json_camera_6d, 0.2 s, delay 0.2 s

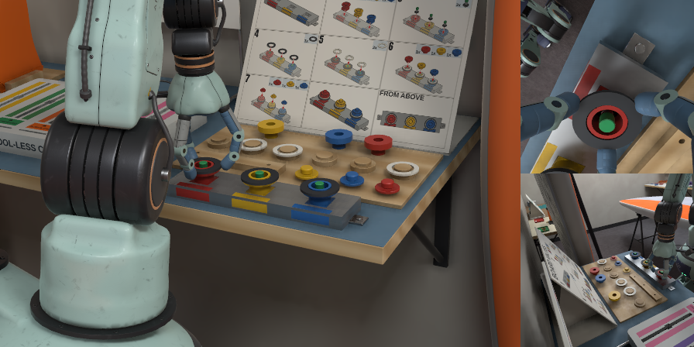R -90 -17 1355, 4 91 41, 47 -38 80, 52, tips 0 -34 146, 29 17 146, -30 17 146. Camera 1431, -4 -91 -41
{"arm": {"position": [-0.090, -0.017, 1.355], "rotation": [-0.880, -0.159, 0.448, 0.474, -0.378, 0.795], "gripper": 0.052, "thumb": [0.000, -0.034, 0.146], "index": [0.029, 0.017, 0.146], "middle": [-0.030, 0.017, 0.146]}}

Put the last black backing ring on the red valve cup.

{"arm": {"position": [-0.090, -0.016, 1.356], "rotation": [-0.880, -0.159, 0.448, 0.474, -0.379, 0.795], "gripper": 0.037, "thumb": [0.000, -0.028, 0.145], "index": [0.021, 0.012, 0.144], "middle": [-0.022, 0.012, 0.144]}}
